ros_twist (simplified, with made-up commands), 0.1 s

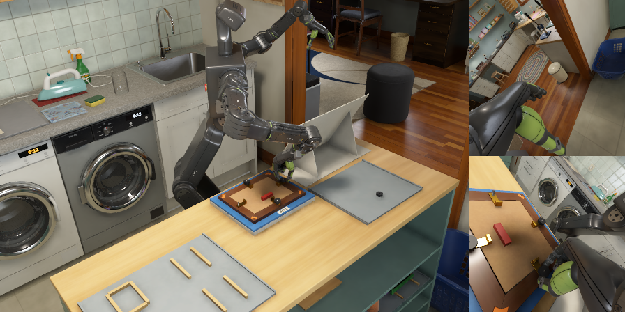R 207 -435 62, 0 0 -100, -89 46 0, 10, tips 14 29 124, 15 63 126, 6 44 74, -10 41 66, -21 39 59. L 508 338 331, 0 0 -100, -100 0 0, 96, tips 15 12 123, 21 -106 124, 4 -106 125, -13 -107 122, -28 -104 102. Base. Camera -5 -1944 1061, 2 86 -50, 100 -5 -6

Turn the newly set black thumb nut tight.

right_twist: {linear: {x: 0.008, y: 0.000, z: -0.001}, angular: {x: -0.06, y: -0.01, z: -1.80}}
right_gripper: {position: 0.000}
right_thumb: {thumb_x: 0.006, thumb_y: 0.021, thumb_z: -0.002}
right_index: {index_x: 0.000, index_y: 0.000, index_z: 0.000}
right_middle: {middle_x: 0.000, middle_y: 0.000, middle_z: 0.000}
right_ring: {ring_x: 0.000, ring_y: 0.000, ring_z: 0.000}
right_little: {little_x: 0.000, little_y: 0.000, little_z: 0.000}
left_twist: {linear: {x: 0.000, y: 0.000, z: 0.000}, angular: {x: 0.00, y: 0.00, z: 0.00}}
left_gripper: {position: 0.096}
left_thumb: {thumb_x: 0.000, thumb_y: 0.000, thumb_z: 0.000}
left_index: {index_x: 0.000, index_y: 0.000, index_z: 0.000}
left_middle: {middle_x: 0.000, middle_y: 0.000, middle_z: 0.000}
left_ring: {ring_x: 0.000, ring_y: 0.000, ring_z: 0.000}
left_little: {little_x: 0.000, little_y: 0.000, little_z: 0.000}
cmd_vel: {linear: {x: 0.000, y: 0.000}, angular: {z: 0.00}}
